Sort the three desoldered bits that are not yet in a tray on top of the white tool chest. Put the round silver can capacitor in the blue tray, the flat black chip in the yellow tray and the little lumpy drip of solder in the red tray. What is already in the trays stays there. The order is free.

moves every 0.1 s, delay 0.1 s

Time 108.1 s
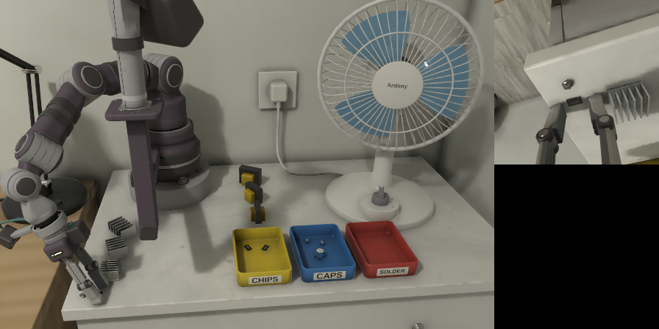C526 R445615385537593502494500600022e438550425

R500501500500500500490
hold
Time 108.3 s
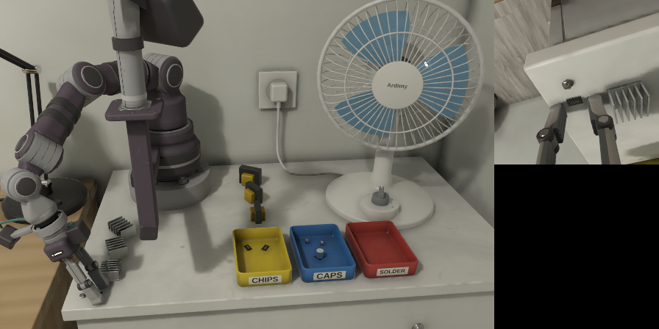C526 R445615385537593502494500600019e438550425

R500501500500500500494
hold
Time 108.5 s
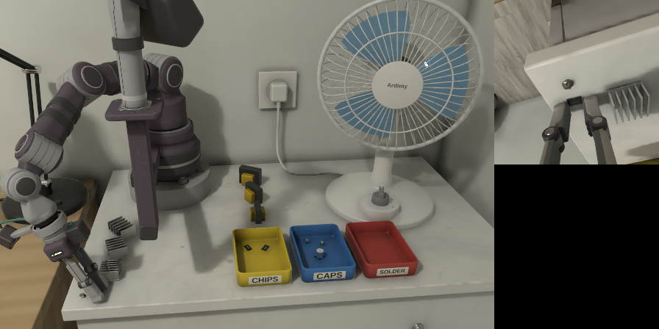C526 R445615385537593502494500600013e438550425

hold
hold
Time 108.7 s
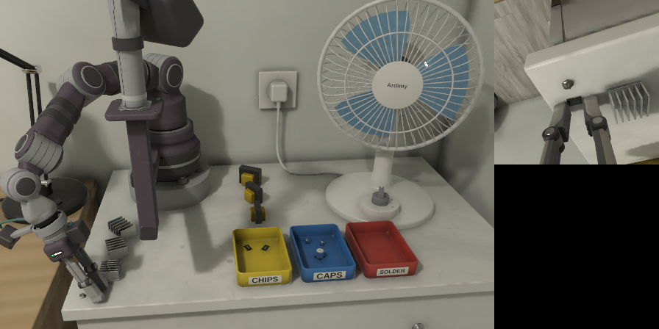C526 R445615385537593502494500600013e438550425

hold
hold
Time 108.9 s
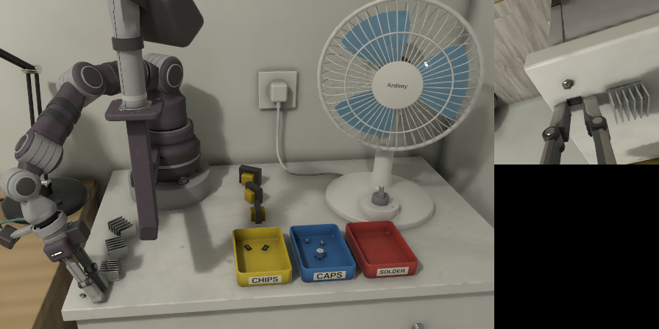C526 R445615385537593502494500600013e438550425

R499496500
R496489500
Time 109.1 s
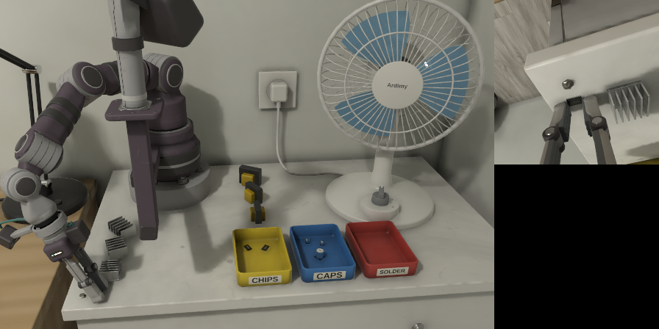C526 R445615385537593502494500600013e438550425

R492480500
R490475500
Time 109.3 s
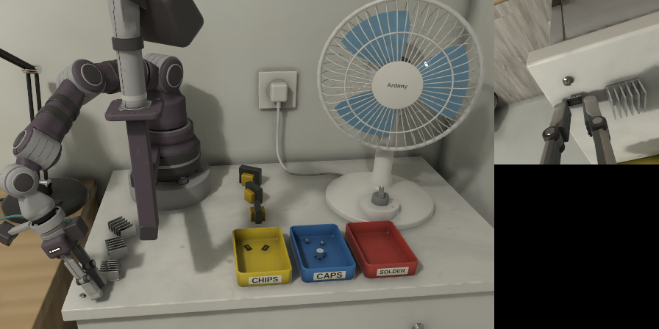C526 R444613385537593502494500600013e438549425

R493481500
R497490500
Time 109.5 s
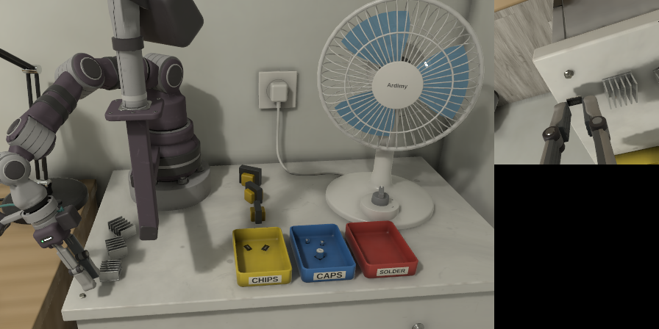C526 R443608385537593502494500600013e438547425

hold
hold
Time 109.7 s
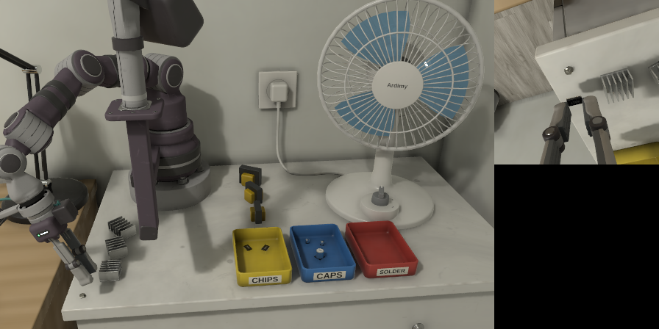C526 R442607385537593502494500600013e438546426

hold
R502488504499505499500
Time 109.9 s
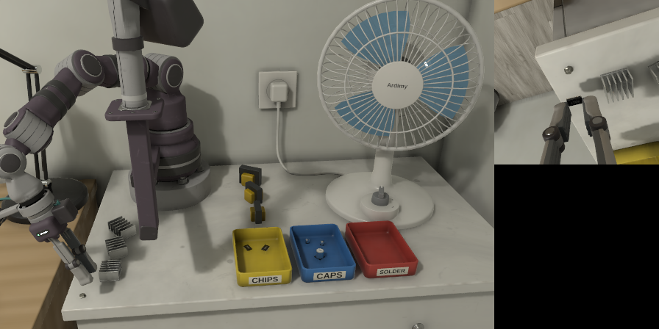C526 R442607385537593502494500600013e438546426

R505474510498511498500
R507460518497520497500e474464537
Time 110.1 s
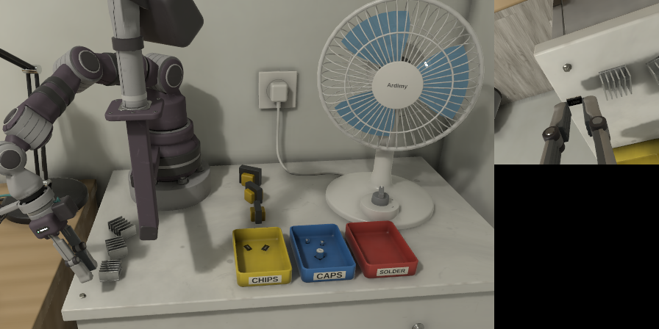C526 R443605386538592500498501600013e437545426

R507452524496527497500
R508450527496532498500
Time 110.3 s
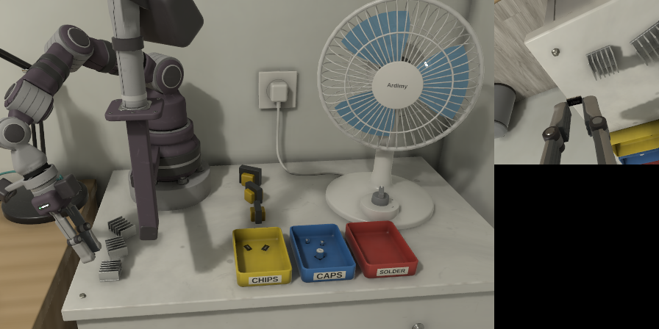C526 R444597389540591493512503599013e433538432

R509451528496534498500
R513456527496535498500
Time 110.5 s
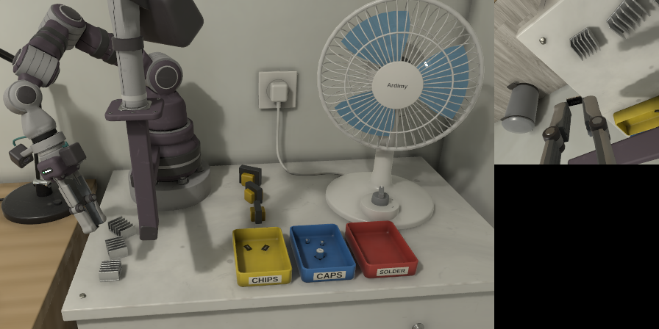C526 R445588394538591482532505595013e427532443

R518459526496535498500
R524464524497535498500
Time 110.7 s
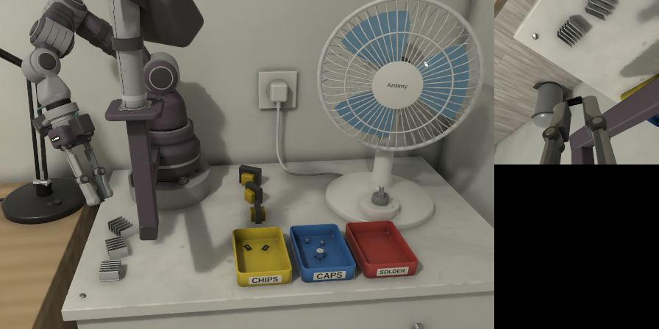C526 R448580399533590472552508585013e425527454

R528468523498535497500e507489531
R532474521499535497500e509490519
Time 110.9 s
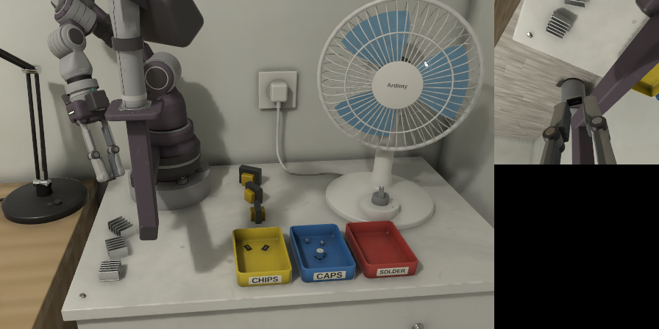C526 R452573404527589463569509572013e426524462

R536479519500534497500e513488507
R541486515500534497500
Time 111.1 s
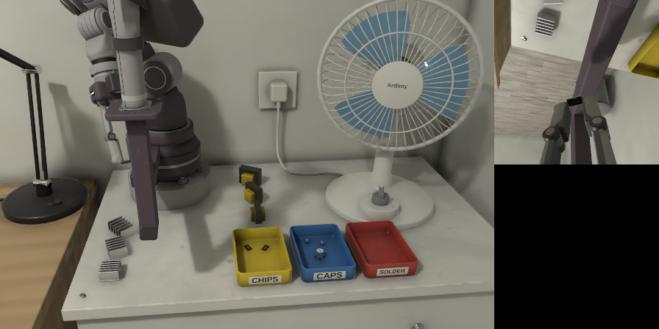C526 R458569407519588457583509555013e428522467

R544492512501534496500
R546501508501533496500
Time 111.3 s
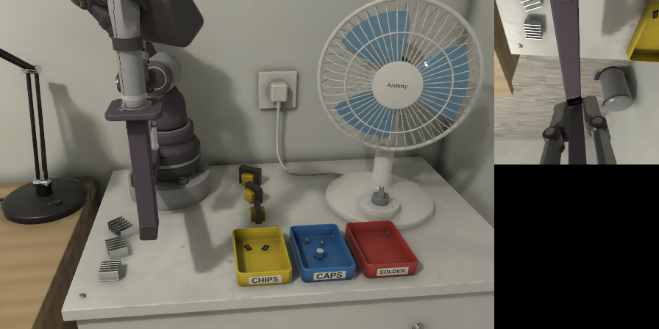C526 R465566410510588454593508536013e431519466

R547509505502532496500
R546517501502531496500
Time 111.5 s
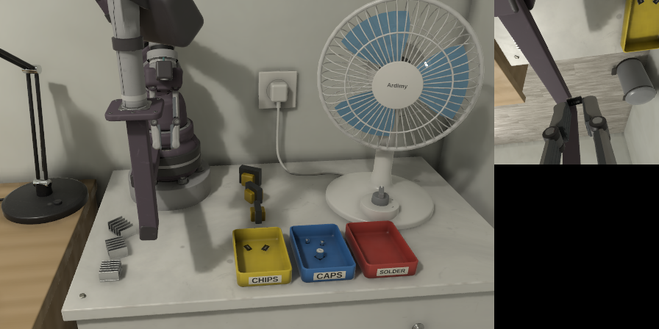C526 R473567411502588453598506516013e438515463

R543522498502529496500
R540524494501527496500
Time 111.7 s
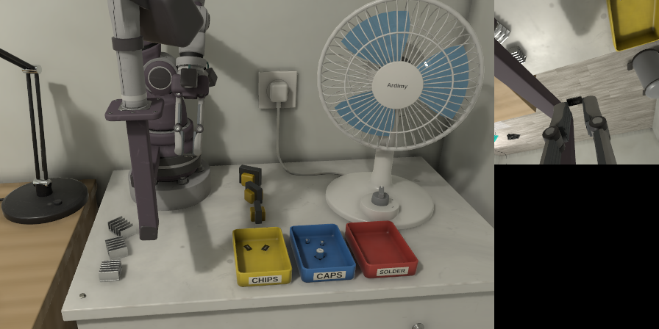C526 R481570411494589455600505497013e450510461

R537527492501527496500
R535530490502527496500e572520499
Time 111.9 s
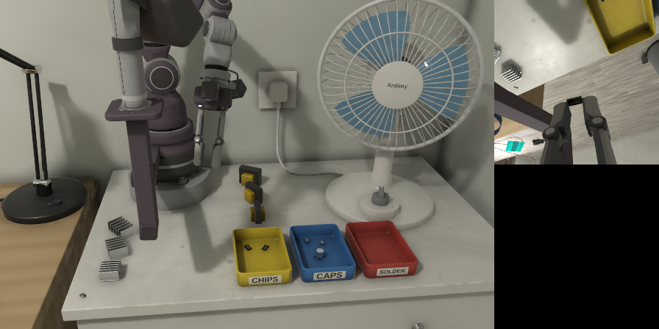C526 R488575410488589457598503480013e465509462

R534536489503529496500e561528485
R533541487504531496500
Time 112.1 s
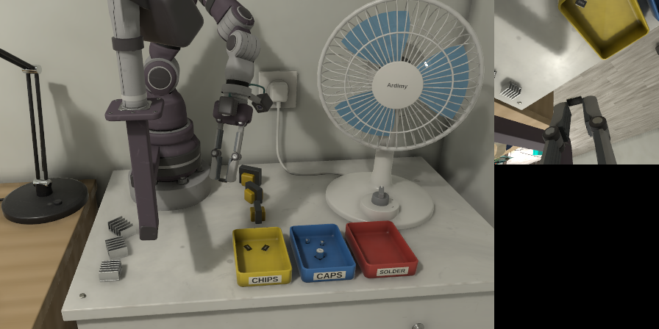C526 R494581408482590460593502464013e479512463

R530545487504532495500
R526547487504531495500
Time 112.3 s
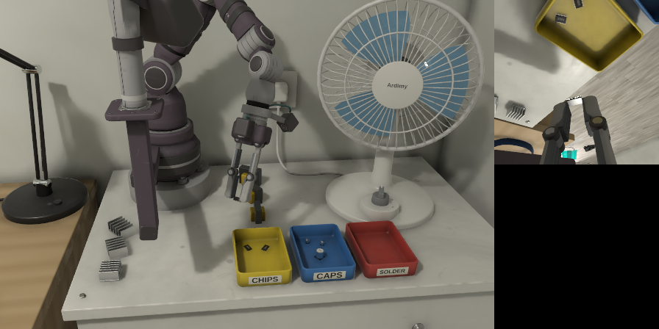C526 R500588406476591466584502446013e489518459

R520547490503526495500
R514545492502520495500
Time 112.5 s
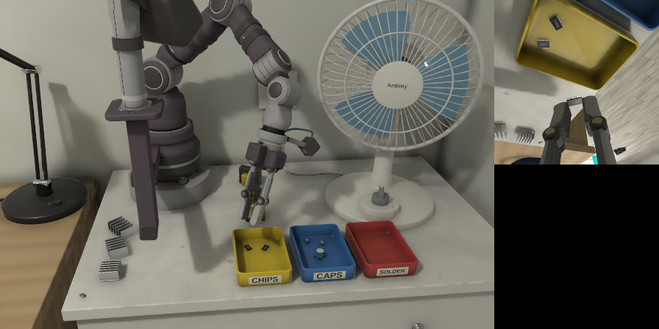C526 R504597404473593474572501431013e495526452

R509539495501513496500
R505532496
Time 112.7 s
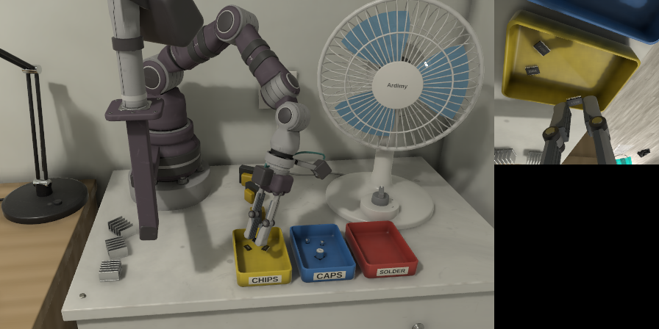C526 R506605403472593478563501423013e497532447

R503524498500503499500
R502516499
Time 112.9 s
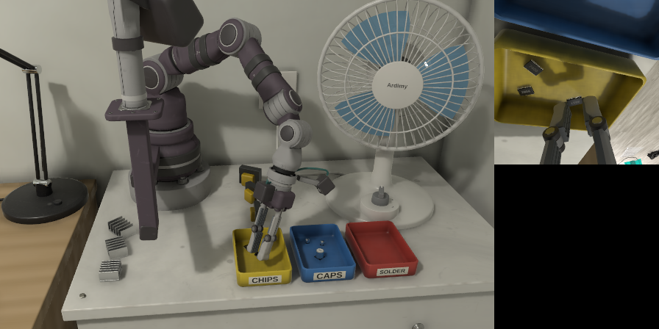C526 R506611402472594479560500420013e499537444

R501509500
R500503500500500499510
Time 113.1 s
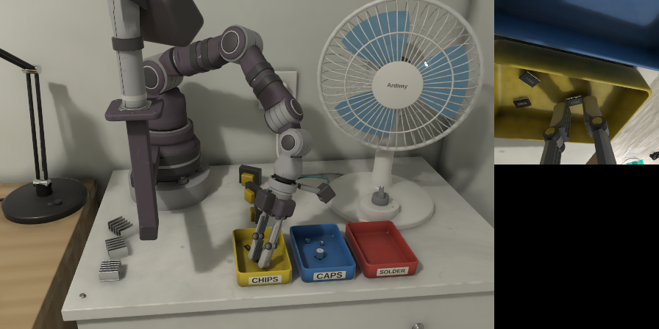C526 R507614402472594480560500420013e499539443

hold
hold
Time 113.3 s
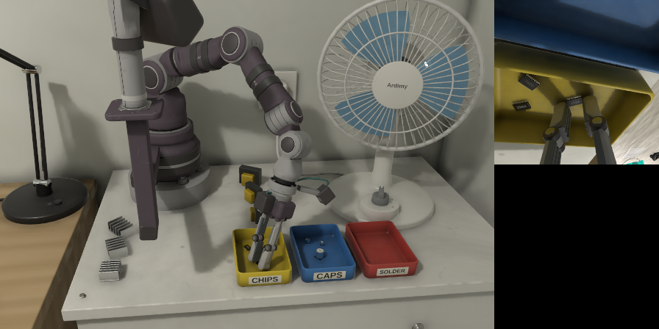C526 R507614402473594480560500420014e499540443

hold
hold
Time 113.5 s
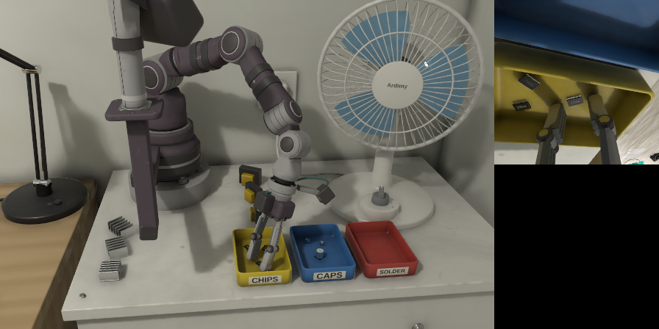C526 R507614402473594480560500420023e499540443

hold
R499486502500501500500
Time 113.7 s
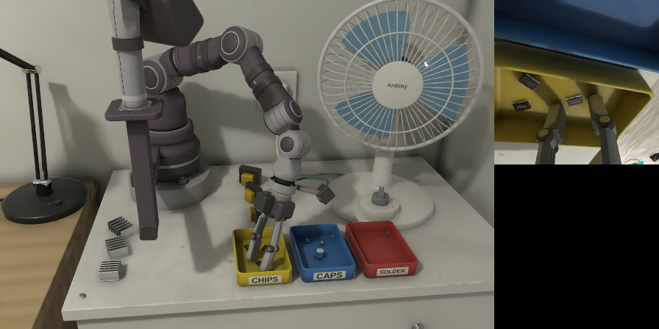C526 R507614402473594480560500420023e499540443

R497470505501503499500
R492455513502509497500
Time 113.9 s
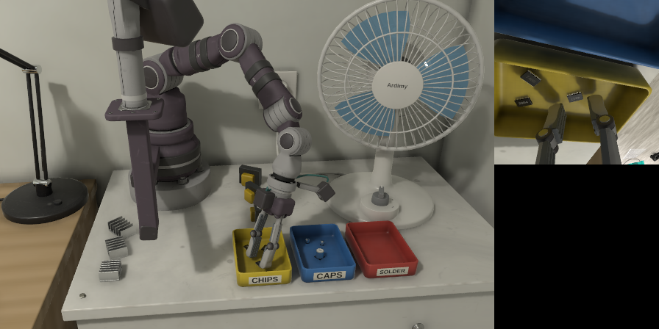C526 R507611402473594480559500419023e499539443

R485449522503516495500
R477450531504523492500
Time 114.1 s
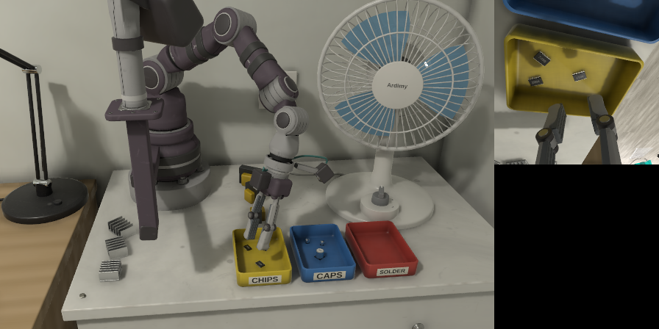C526 R505603405474595482554499416023e497533445

R471454536504528490500
R465459536503532488500
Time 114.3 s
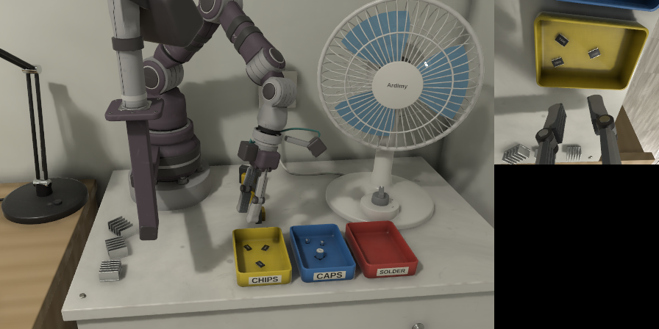C526 R501594411477597488541498409023e491524448

R461463534503533488500
R456466529503534487500
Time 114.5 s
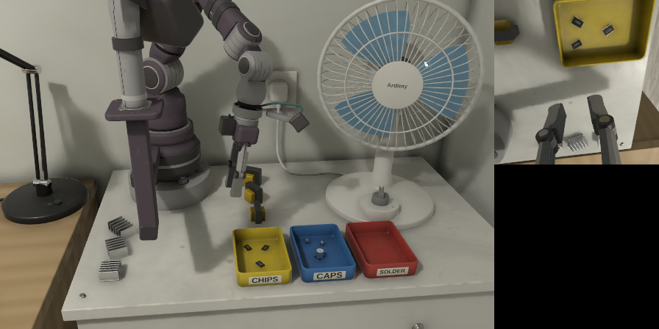C526 R494586417484598493522497403023e482516453

R453469524502534487500
R451473517501534487500
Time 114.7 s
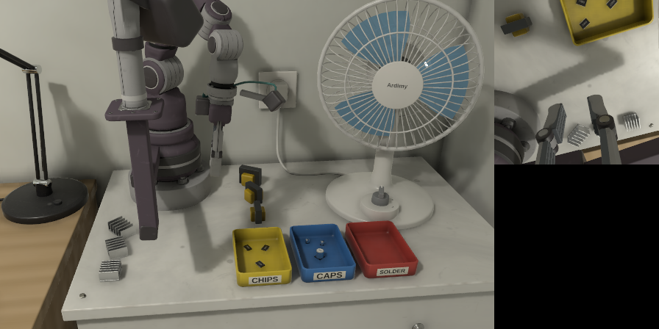C526 R486580422491600497501498400023e472511458

R450477512501534488500
R450481507500535488500
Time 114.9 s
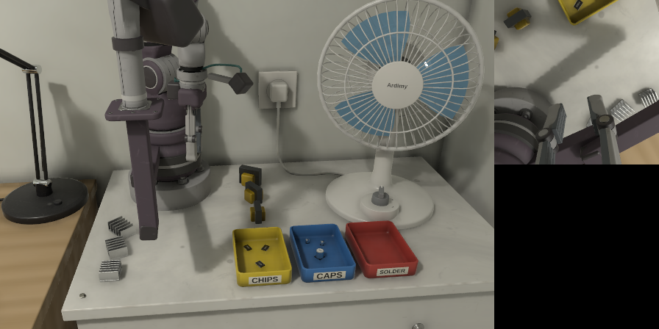C526 R478575425499600499480499402023e460509463

R450485503500534488500
R452490498499534489500
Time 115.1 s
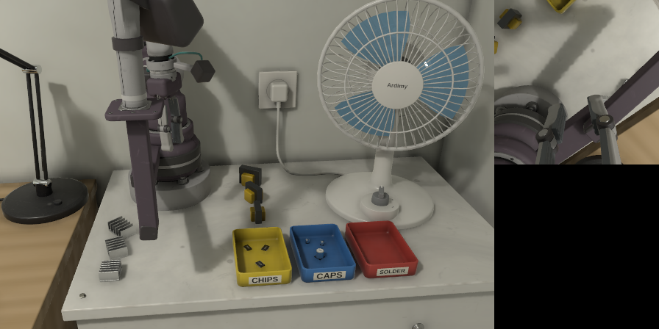C526 R469572426507600498460501408023e452510469

R454494494499534489500
R456499490499534490500
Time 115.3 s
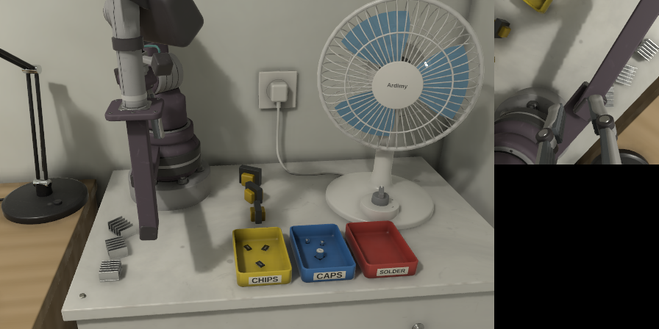C526 R460570426514599495442504419023e448511473

R458504487498534491500e493502497
R462509482498535493500e492501490
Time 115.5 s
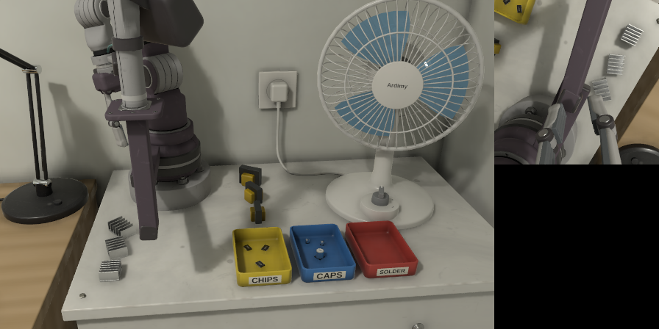C526 R452570424520598491427509433023e447512474

R466513478498535495500e490502484
R471518472500536498500e487503478
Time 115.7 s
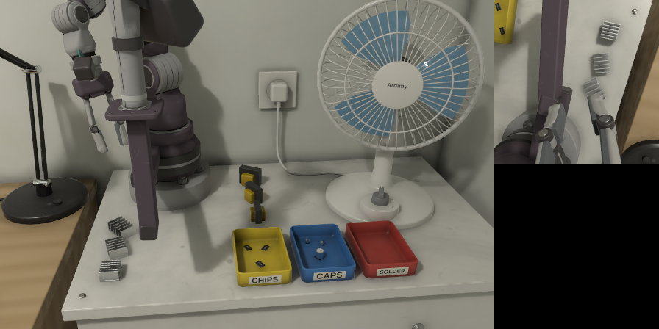C526 R446572421522596485414512450023e446512473

R476522468501536500500e481507473
R483526463503536502500e475514465
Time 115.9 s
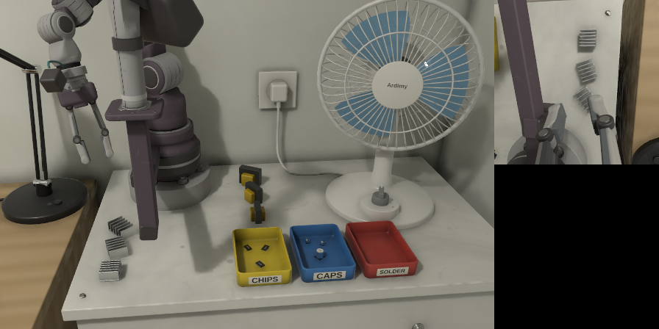C526 R441575416520596481406514470023e443512469

R489530460506536504500e475520456
R495536456509535505500e479528442
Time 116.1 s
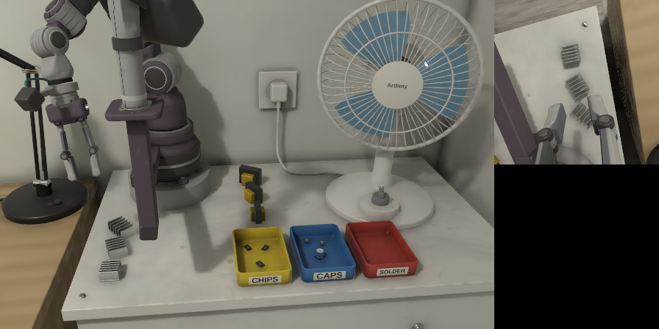C526 R438580409515597479401514491023e439514463

R500540454512534506500e492536432
R504543455513532505500e505543429
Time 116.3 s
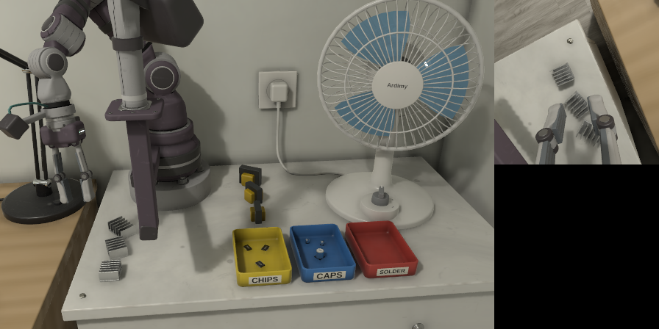C526 R437587401509598483402511513023e434519454

R506545459513528505500e520548432
R506543468511522504500e526547446
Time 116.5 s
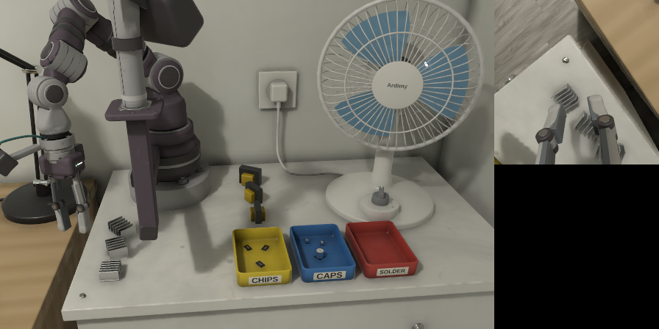C526 R438594393504599490406507533023e434527441

R505538477508515503500e525543461
R503526487504508502500
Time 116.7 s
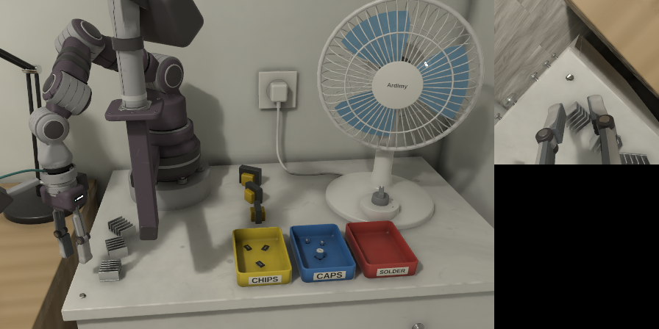C526 R439602388501600497411502545023e438535430

R501514494502504501500
hold
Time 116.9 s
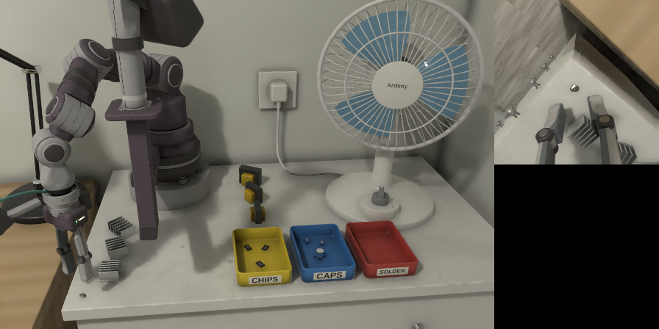C526 R440607386500600500413500549023e442542425

R500500499
hold
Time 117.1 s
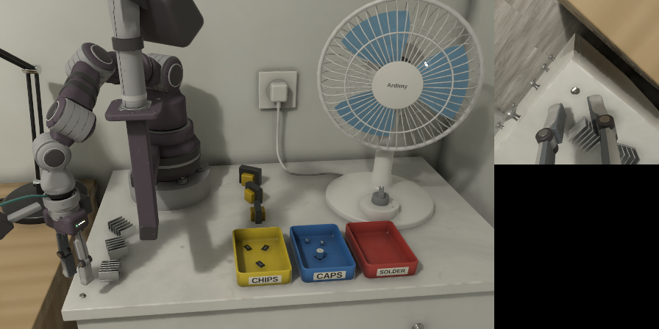C526 R439607385500600500413500550023e443543424

hold
R500505500
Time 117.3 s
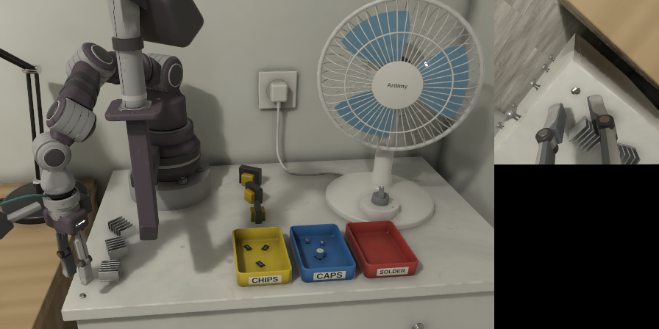C526 R440607385500600500413500550023e443543424

R501511500
R501516500
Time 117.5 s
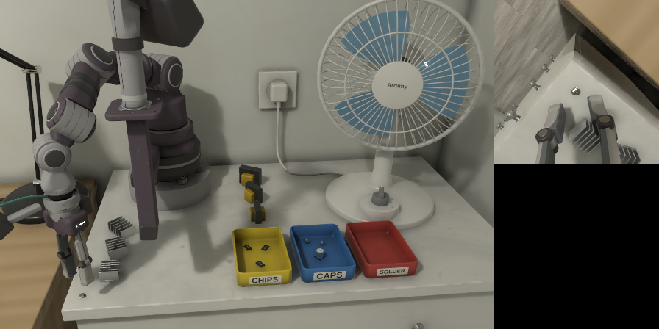C526 R440608385500600500413500550023e443543424

R501518500
R500516500
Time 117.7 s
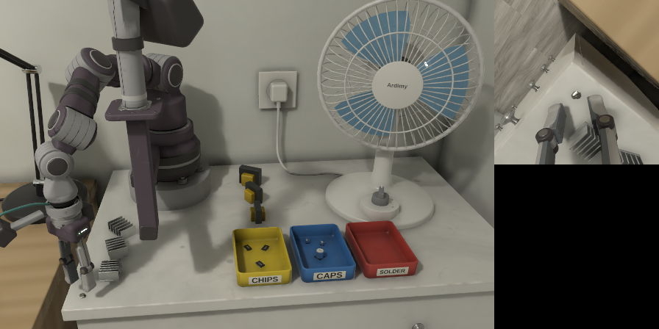C526 R440611385500600500413500550023e442545424

R500513500
R500508500
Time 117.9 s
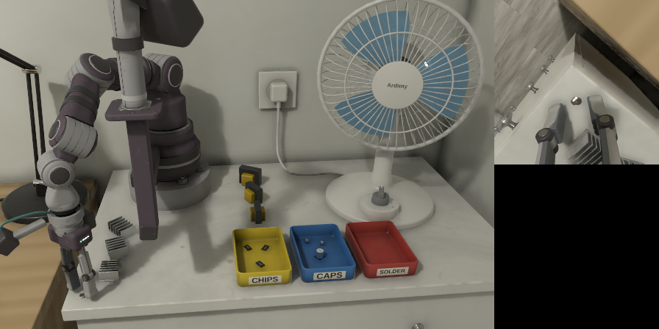C526 R440614385500600500413500550023e442547423

R500505500
hold
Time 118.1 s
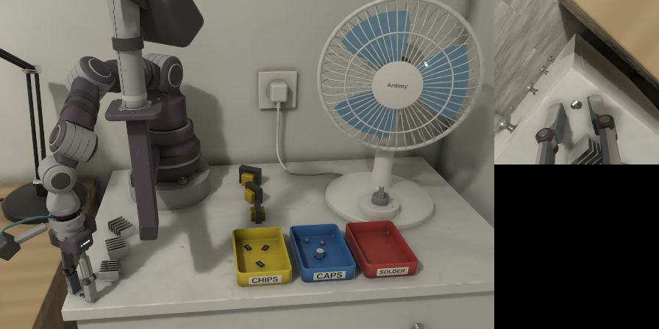C526 R440616385500600500413500550023e442548423

hold
R500501500500500500490
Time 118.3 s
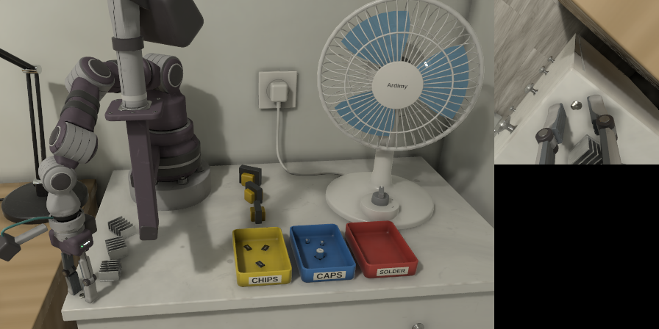C526 R440616385500600500413500550023e442548423

R500501500500500500490
R500501500500500500490
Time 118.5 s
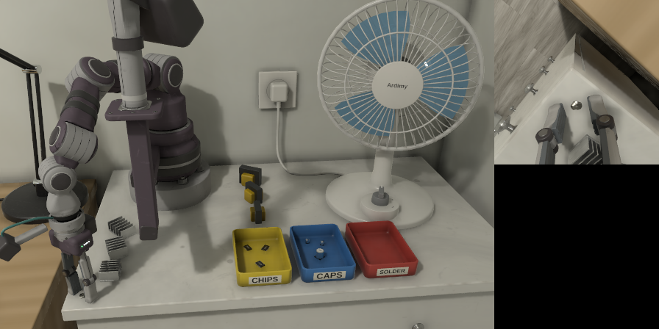C526 R440616385500600500413500550023e442548423

hold
R500501500500500500492
